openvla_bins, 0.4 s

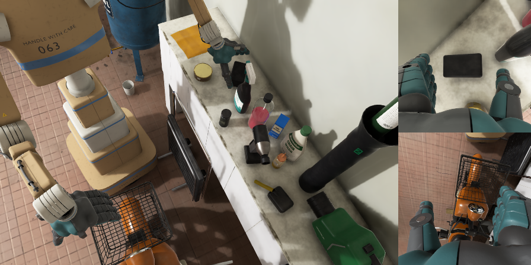R -373 295 972, -6 45 89, 81 -50 31, 156, tips 0 -96 181, 43 93 184, 14 93 184, -14 93 184, -43 93 184. L 171 -321 1460, 47 39 79, -27 92 -29, 156, tips 0 96 180, 43 -93 184, 14 -93 184, -14 -93 184, -43 -93 184. Camera 1243, 6 -45 -89

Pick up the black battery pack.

128 128 128 128 128 128 255 128 128 128 128 128 128 128 128 128 128 128 128 128 128 128 140 136 152 128 128 128 212 128 117 128 128 141 128 128 141 128 128 141 128 128 141 128
